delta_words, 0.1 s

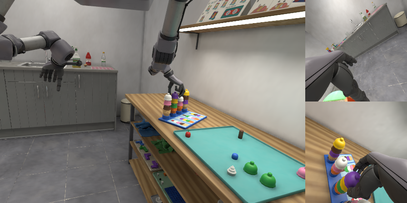R 172 272 1183, 0 100 0, 100 0 2, 47, tips 15 13 124, 23 75 126, 5 74 126, -12 41 60, -27 38 55. L -477 204 921, -22 97 8, 64 21 -74, 96, tips 15 12 123, 26 -105 124, 5 -106 125, -16 -106 122, -40 -102 103. Base. Camera 1211, 2 27 96, 100 -8 0

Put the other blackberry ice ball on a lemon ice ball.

R right 2 up 29 near 4 tipaway 0 open 17t500492500i501511500m500511500r500499503l500499502 L right 0 B500500500
